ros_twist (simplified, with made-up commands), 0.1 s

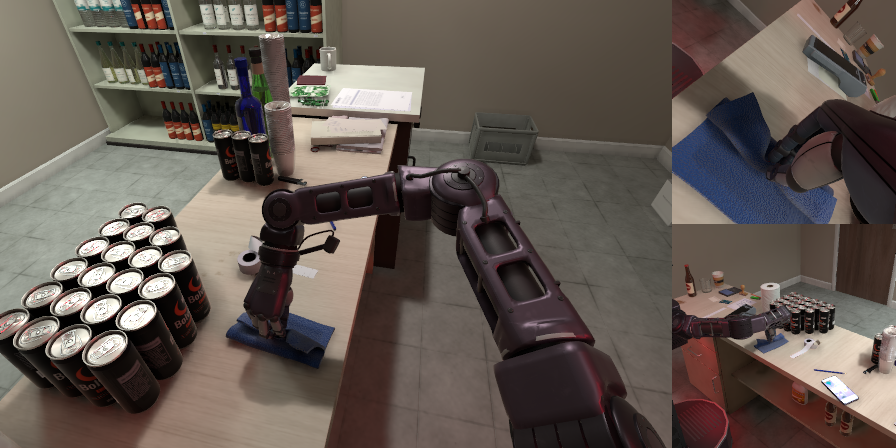R 426 -335 32, 0 0 -100, 9 100 0, 2, tips 12 30 105, 18 44 106, 3 45 106, -11 39 103, -23 40 92. Camera 247 -12 536, 19 -76 -62, -97 -22 -2

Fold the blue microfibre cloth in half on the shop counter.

twist: {linear: {x: 0.000, y: -0.002, z: -0.006}, angular: {x: 0.00, y: 0.00, z: 0.00}}
gripper: {position: 0.000}
thumb: {thumb_x: 0.000, thumb_y: 0.000, thumb_z: 0.000}
index: {index_x: 0.000, index_y: 0.000, index_z: 0.000}
middle: {middle_x: 0.000, middle_y: 0.000, middle_z: 0.000}
ring: {ring_x: 0.000, ring_y: 0.000, ring_z: 0.000}
little: {little_x: 0.000, little_y: 0.000, little_z: 0.000}
